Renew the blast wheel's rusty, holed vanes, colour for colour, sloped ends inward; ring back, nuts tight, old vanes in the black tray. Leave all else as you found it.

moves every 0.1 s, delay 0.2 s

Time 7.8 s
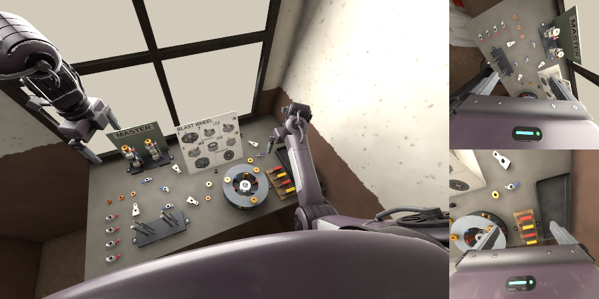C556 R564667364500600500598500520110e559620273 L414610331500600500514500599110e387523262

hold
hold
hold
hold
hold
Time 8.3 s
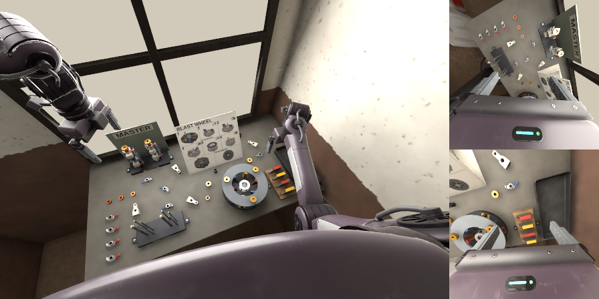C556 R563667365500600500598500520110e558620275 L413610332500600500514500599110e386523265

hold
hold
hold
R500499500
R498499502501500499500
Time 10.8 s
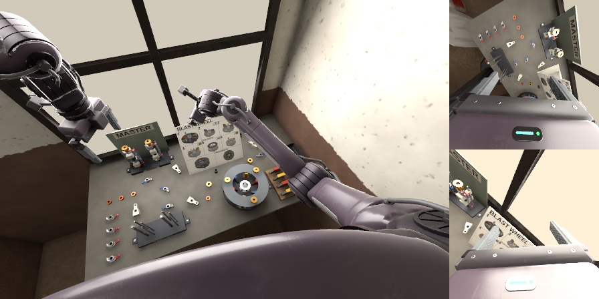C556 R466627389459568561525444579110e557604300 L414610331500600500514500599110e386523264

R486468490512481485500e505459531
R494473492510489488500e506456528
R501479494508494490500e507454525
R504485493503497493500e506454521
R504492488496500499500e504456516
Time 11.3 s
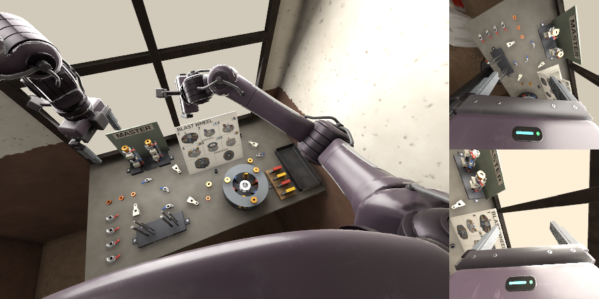C556 R459613385457567561483428567110e560587313 L414611331500600500514500599110e386523264

R501497482489504505500e502460512
R501503479484507508500e499468508
R502506477481509508500e499472506
R505507477480511507500e497474504
R510507478480514505500e499474504
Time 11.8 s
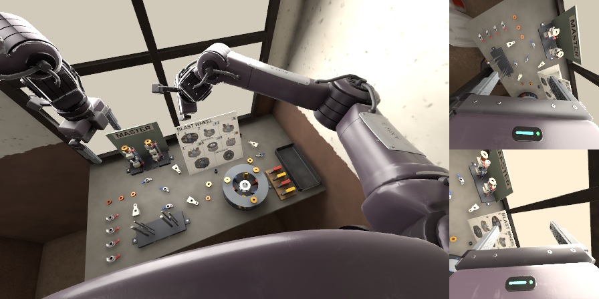C556 R460611376457575550492442581110e563561322 L414610331500600500514500599110e386523264

R515508479480516504500e498474501
R520508481480518502500e499477502
R523507483481519500500e498476500
R526506484482520499500e497478500
R527503486483521498500e498479499
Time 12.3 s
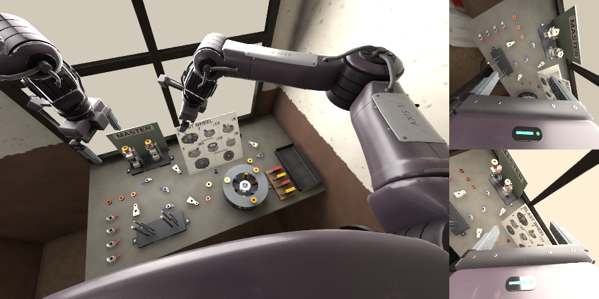C556 R467616366464587534520472594110e563550322 L414611331500600500514500599110e386523264

R528503487485522497500e498480498
R529502489486522496500e497482498
R530500490487522496500e499481497
R528498490489522496500e498483497
R527498490490521495500e498486497
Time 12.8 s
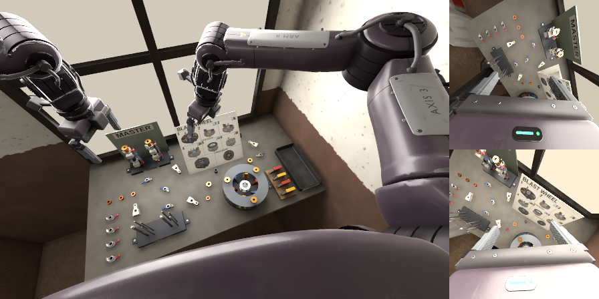C556 R483618359481597516560498580110e564536321 L414610331500600500514500599110e386523264

R525496492492520495500e497486497
R523496493493519495500e497487497
R521496493494517496500e497491498
R519496493495515496500e498492498
R517496494496514496500e497492498
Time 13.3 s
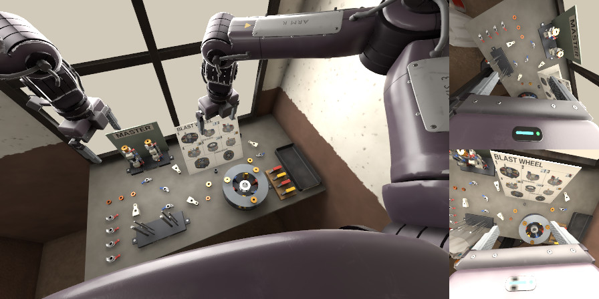C556 R496616355493600506585502552110e565528319 L414610331500600500514500599110e386523264

R514496495496512497500e497493498
R511497496497509498500e497496499
R508497497498506498500e497498500
R506498497499504499500e497499500
hold
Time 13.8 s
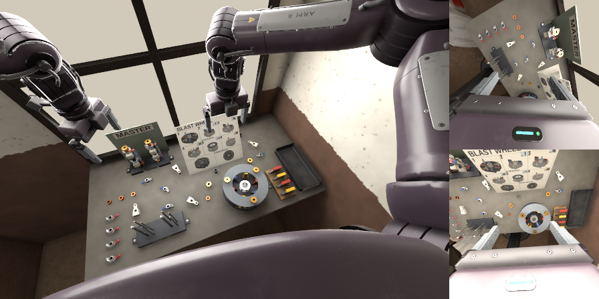C556 R502615353500600500594500533110e566525318 L414610331500600500514500599110e386523264

hold
hold
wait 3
R502499497
hold
hold
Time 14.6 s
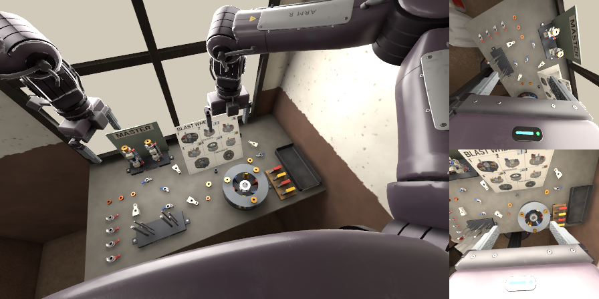C556 R503614353500600500595500532110e566524317 L414610331500600500514500599110e386523264

R502499499
hold
B500500499
B500500490
B500500473
B501500455
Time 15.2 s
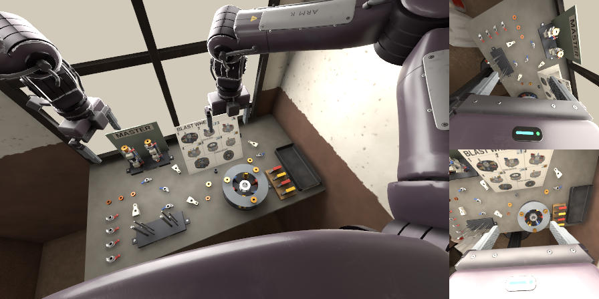C556 R503614353500600500595500532110e567524317 L414610331500600500514500599110e386523264

R504500500500500500500 B501500444
R504500500 B501499441
B501499445
B501500456
B500500472
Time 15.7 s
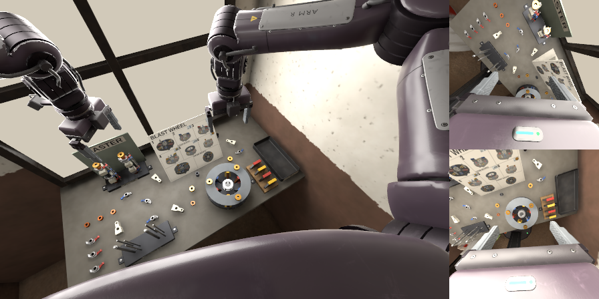C556 R503614352500600500595500532110e566524317 L414610331500600500514500599110e386523263

hold
hold
hold
hold
hold
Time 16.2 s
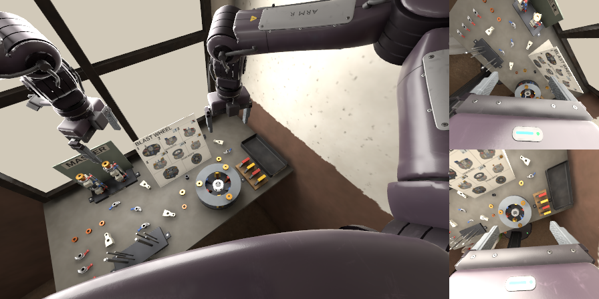C556 R503614353500600500595500532110e566524318 L414610331500600500514500599110e386523264

hold
hold
hold
hold
hold
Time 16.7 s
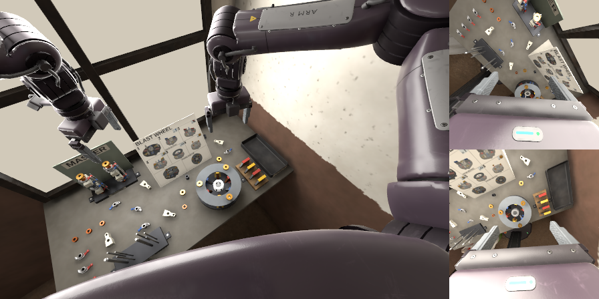C556 R503614352500600500595500532110e566524317 L414610331500600500514500599110e386523264

R501500499 L501500499
R501504499e497505501 L501503499e502505504
R502510499e497512501 L501509499e502511504
R502515499e497518501 L501515499e502517503
R501520499e497521501 L501520499e502520504
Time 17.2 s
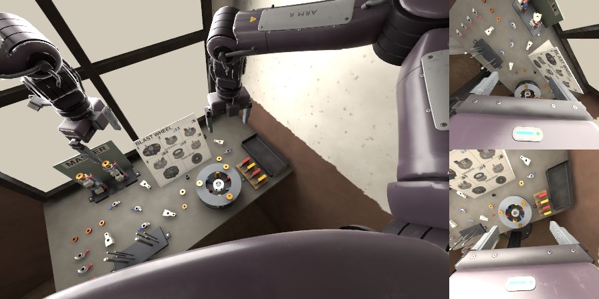C556 R503615353500600500595500532110e566524317 L414610331500600500514500599110e386522264

R500524499e496523502 L501524499e502522505
R501523498e497522502 L501523498e502521504
R501519498e497521501 L501519498e502520503
R501518499e497521501 L501518499e502520503
R501517499e497520501 L502517499e503520504
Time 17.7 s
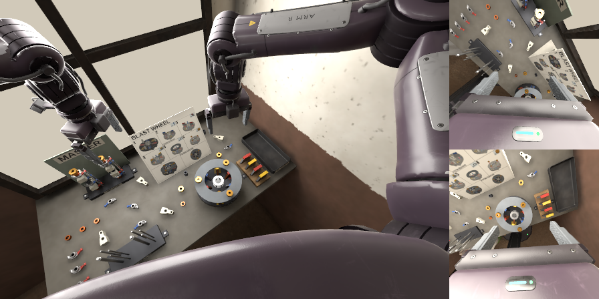C556 R503616352500600500595500532110e566525318 L414612331500600500514500599110e386523264

R502518499e497520501 L502517499e503519504
R502519499e497521501 L501519499e502520503
R501520499e497521501 L501520499e502521503
R501519498e497521501 L501519498e502521503
R501518498e497521501 L501518498e502520503
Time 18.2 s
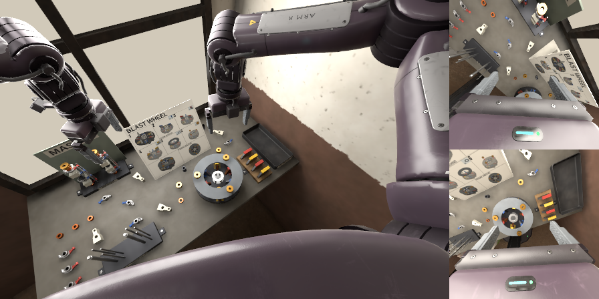C556 R503616353500600500595500532110e566524318 L414612331500600500514500599110e386522264

R501519499e497521501 L501518499e502520503
R501519499e497521501 L501518499e502520503
R501518499e497520501 L501518499e502520503
R501518499e497520501 L501518499e502519503
R501516499e497519500 L501515499e502518503
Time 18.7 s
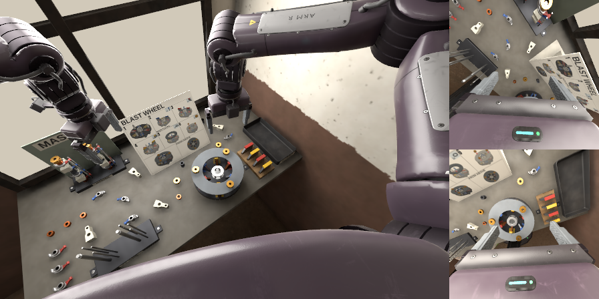C556 R503616353500600500595500532110e566525318 L414612331500600500514500599110e386523264

R501510498e497515499 L501510499e503515502
R501503498
L501500498
R501500499
hold
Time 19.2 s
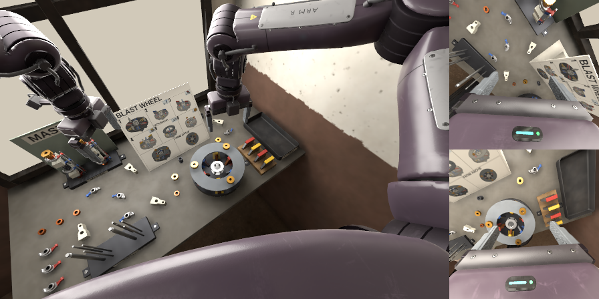C556 R503614353500600500595500532110e566524317 L414610331500600500514500599110e386522264

hold
R500514499500500500460
R499528499500501500460
R500534499500501500460
R500535500500501500500
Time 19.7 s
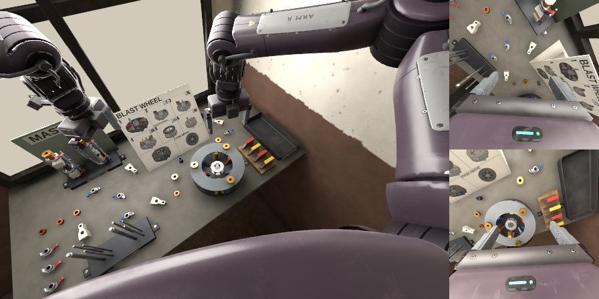C556 R503620353500600500595500531110e565527319 L414610331500600500514500599110e386522264

R500535499500501500460
R499534499501501501460e491518505
R499530499501501501466
R500526499
R501521499
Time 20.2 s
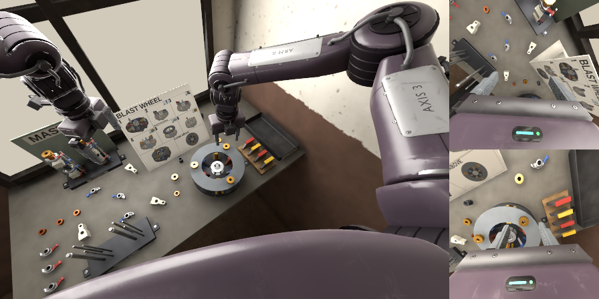C556 R502639353500600500596500530047e562537322 L414610331500600500514500599110e386522264

R501516499
R501509499
hold
hold
hold
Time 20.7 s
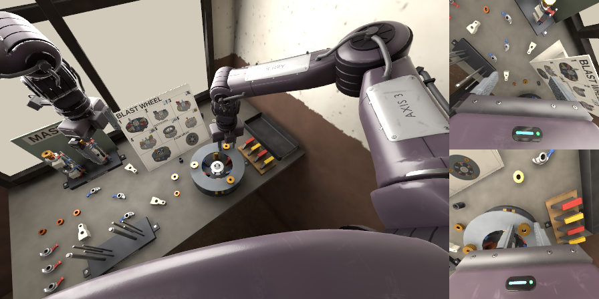C556 R502647353500600500596500530042e561542322 L414610331500600500514500599110e386522264

hold
R501499499500500500460
R501500499500500500460
R501500499500500500460
hold
R501499499500500500466
hold
R501499499500496500500
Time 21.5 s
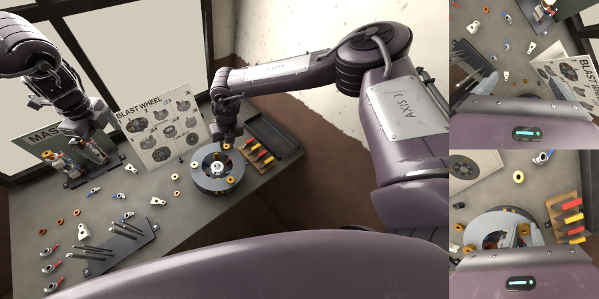C556 R502647353500600500596500530025e561542322 L414610331500600500514500599110e386522264

R501499499500476500500e493494500
R501499499500455500500
R501499499500445500500
R501499499500443500500e496499500
R501499499500443500500
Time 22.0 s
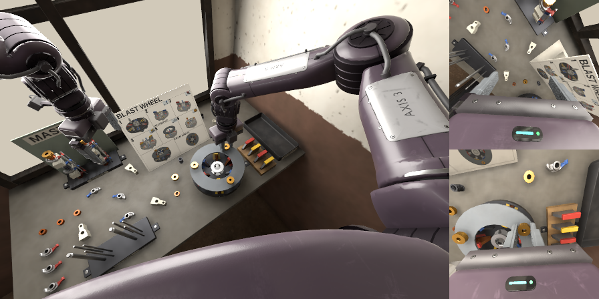C556 R502647353500600500572500569025e558538322 L414611331500600500514500599110e386523264

R501498499500444500500e497501500
R501498499500444500500e499501500
R501498499500443500500e497499500
R501498499500443500500e497500500
R501498499500444500500e497504501
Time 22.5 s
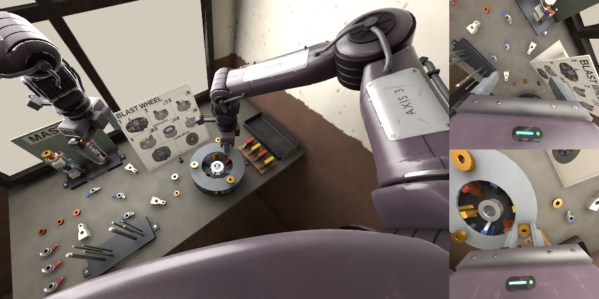C556 R502647353500600500473500596025e558537322 L414610331500600500514500599110e386522264

R501498499500443500500e496503501
R501498500500443500500e497500500
R501498500500443500500e498501500
R501498500500443500500e498501500
R501498500500444500500e497500500
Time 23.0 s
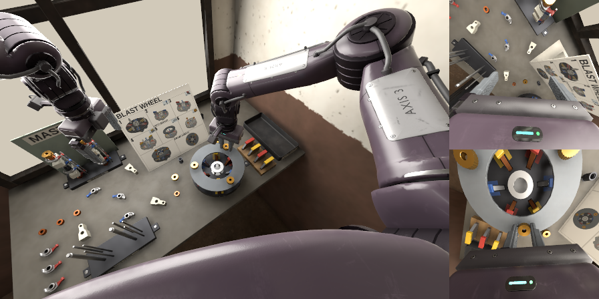C556 R502647353500600500402500521025e558537322 L414610331500600500514500599110e386522264

R501498500500444500500e496503501
R501498500500443500500e496503501
R501498500500443500500e497499500
R500498500500443500500e497500500
R500498499500443500500e499501500
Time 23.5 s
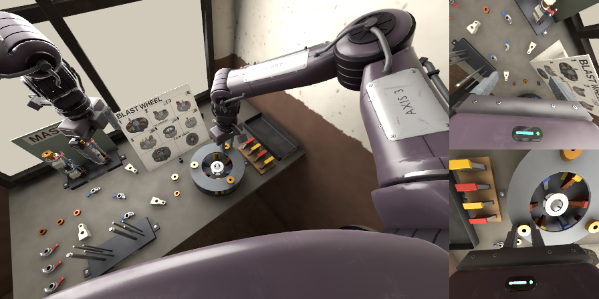C556 R502647353500600500436500423025e558538322 L414610331500600500514500599110e386523264

R500498499500443500500e498500500
R500498499500443500500e498500500
R500498499500443500500
R500497499500447500500
R500498499500468500500
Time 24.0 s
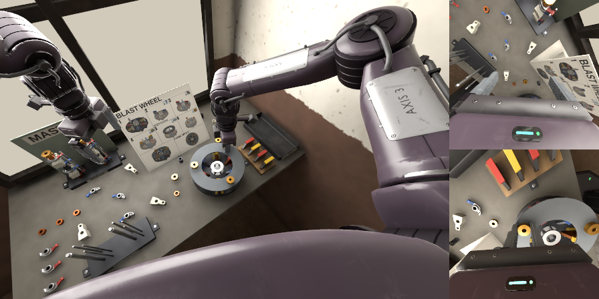C556 R502646353500600500538500407025e557536322 L414610331500600500514500599110e386522264

R501498499500489500500
hold
hold
R501498499500500500511
hold
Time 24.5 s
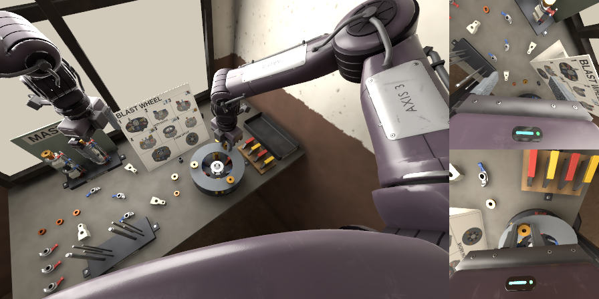C556 R502646353500600500571500430025e556534321 L414610331500600500514500599110e386522264

hold
R501498499
R501499499500505500500
R501500499500525500500
R501500499500545500500
R502500499500554500500
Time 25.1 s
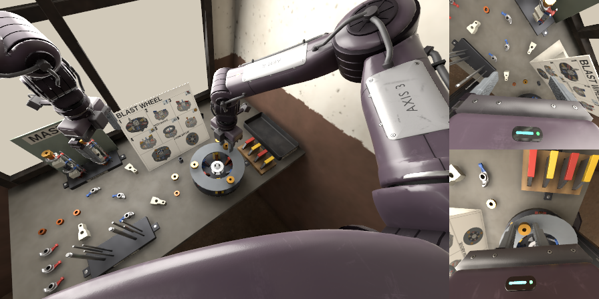C556 R502646353500600500565500424036e557535322 L414610331500600500514500599110e386522264

R502500499500557500500
R501500498500557500500
R501499499500556500500
R501499499501556500500
R501500499501557500500
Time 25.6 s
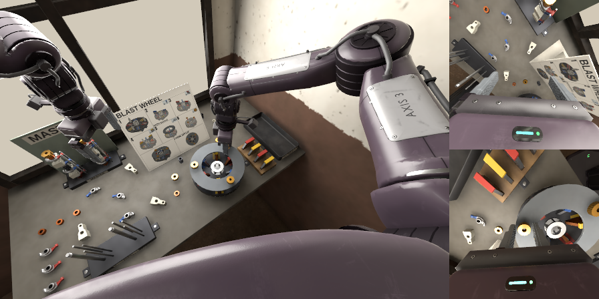C556 R502646353500600500467500405036e561544322 L414610331500600500514500599110e386522264

R501500498500557500500
R501499499500556500500e500510501
R501499499500556500500e498503501
R501499499500557500500e497499501
R500499499501557500500e497500500
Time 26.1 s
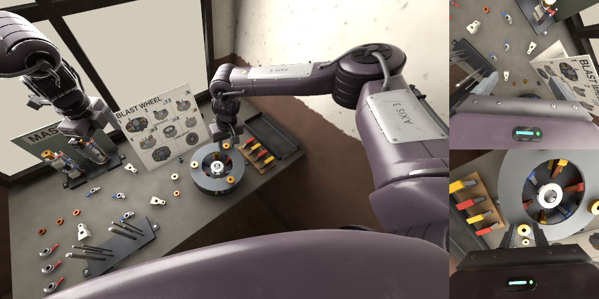C556 R502646353500600500401500484036e564549322 L414610331500600500514500599110e386522264

R500499499501556500500e497500501
R501500499500556500500e497503501
R501499499500557500500e497501500
R501500499500557500500e496500501
R501499499500556500500e497500500
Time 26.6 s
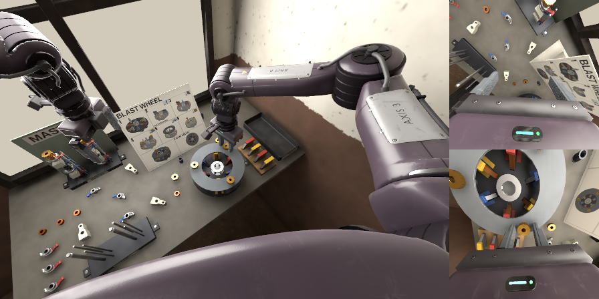C556 R502646353500600500431500573036e564550323 L414610331500600500514500599110e386523264

R501499498500557500500e498504501
R501499499500557500500e497501501
R501499499500556500500e497500500
R501499499500557500500e497500501
R501500499500557500500e497500500
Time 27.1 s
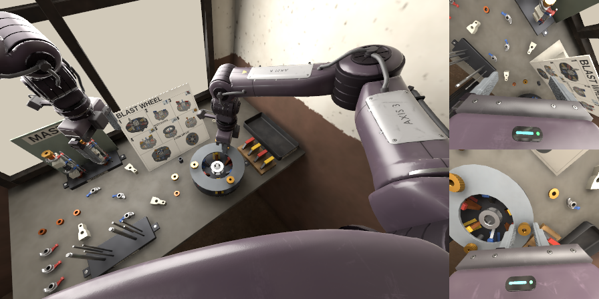C556 R502646353500600500542500591036e564550322 L414610331500600500514500599110e386523264

R500499499501552500500e497500501
R501499499500532500500
R502499499500511500500
R502500499500502500500
hold
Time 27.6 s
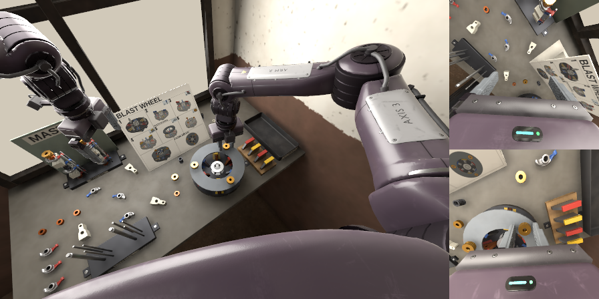C556 R502646353500600500595500531036e564550322 L414610331500600500514500599110e386522264

R500499499500500500464
hold
hold
hold
hold
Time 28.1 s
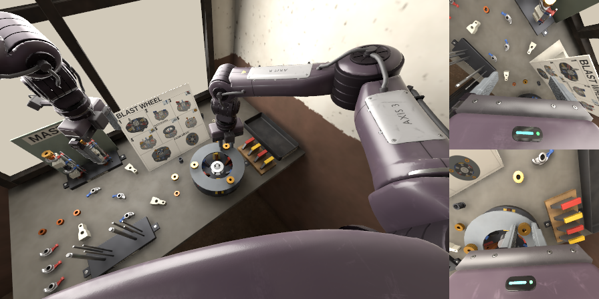C556 R502646353501600500596499529026e563550323 L414610331500600500514500599110e386522264

hold
R501499499500496501500
R501499499500476501500
R501499499500454501500
R501499499500445501500e492486500
R501499499500444500500
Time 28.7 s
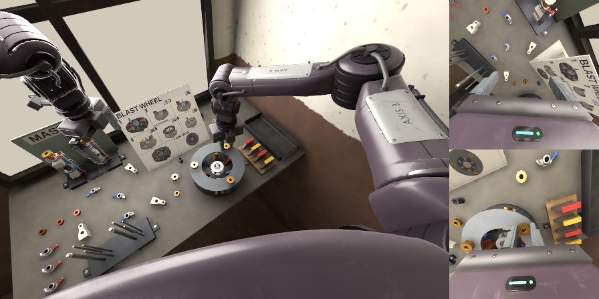C556 R502646353500600500590500544025e563549322 L414610331500600500514500599110e386522264

R501499499500444500500
R501499499500443500500e492486499
R501499499500443500500
R501499499500444500500
R501499499500444500500e492494500
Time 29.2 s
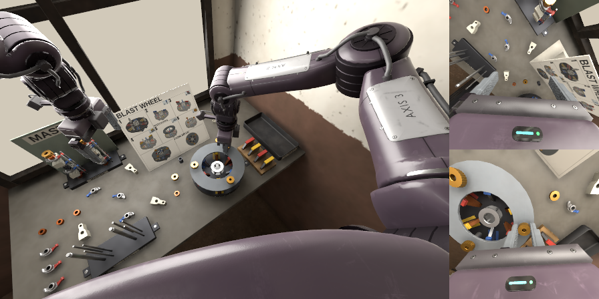C556 R502646353500600500494500600025e560539322 L414610331500600500514500599110e386522264

R501499499500443500500e497498500
R501499499500443500500e497499500
R501499499500443500500e498501500
R501499499500443500500e497504501
R501499499500444500500e496503501
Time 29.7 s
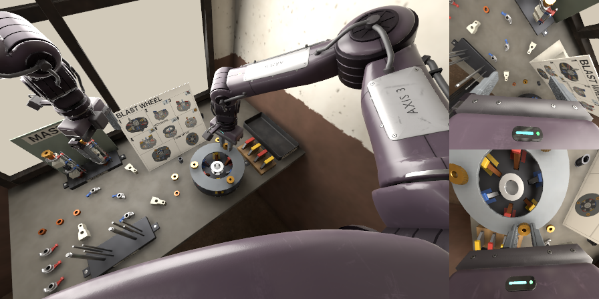C556 R502646353500600500409500541025e559537322 L414610331500600500514500599110e386522264

R501499500500444500500e494502501
R501499500500443499500e495504501
R501499500500443500500
R501499499500443500500e495499500
R501499499500443500500e497502500
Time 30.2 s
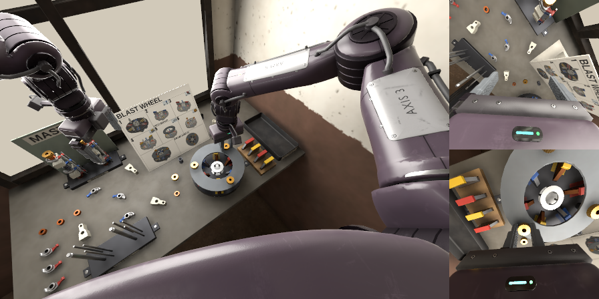C556 R502646353500600500421500439025e558537322 L414611331500600500514500599110e386523264

R500499499500443500500e498501500
R500499499500443500500e497500500
R500499499500443500500e497503501
R500499499500443500500
R500499499500448500500
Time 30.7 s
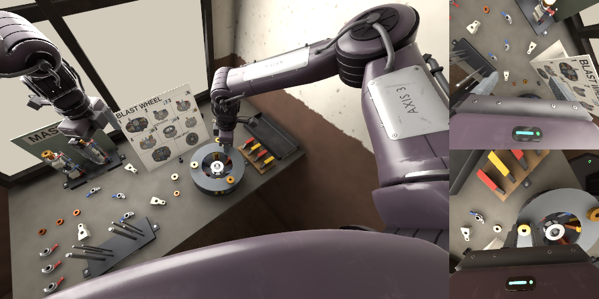C556 R502646353500600500517500401025e558537322 L414610331500600500514500599110e386522264

R500499499500468500500
R501499499500489500500
R501499499500498500500
hold
R500499499500500500511
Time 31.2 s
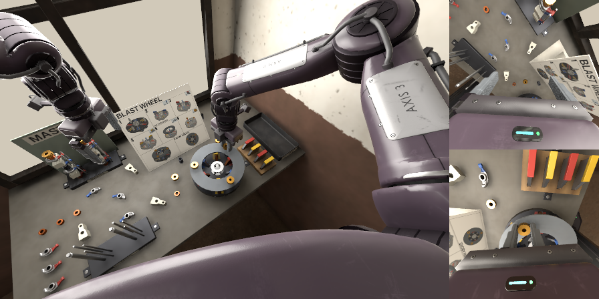C556 R502646353500600500571500429025e556534321 L414610331500600500514500599110e386523264

hold
hold
hold
hold
hold
R502500499500504500500
